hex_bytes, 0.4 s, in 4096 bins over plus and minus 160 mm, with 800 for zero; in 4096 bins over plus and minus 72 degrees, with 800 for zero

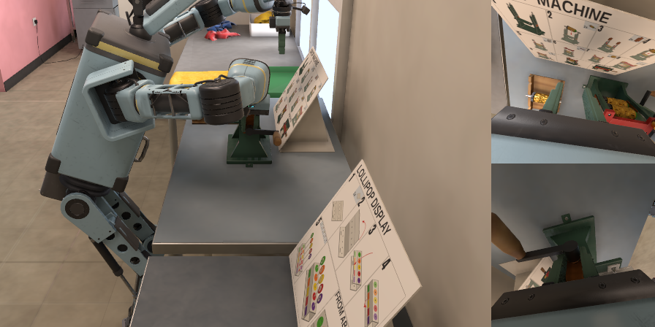R 12 633 1513, -5 95 32, -100 -5 1, 25. L 129 462 1835, 1 100 0, 0 0 -100, 38. Base. Camera 762, 0 45 89, 100 0 0

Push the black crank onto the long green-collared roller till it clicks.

7FB7FF7F37FA7FE803A1E800800800800800800A797FF7FC7FE
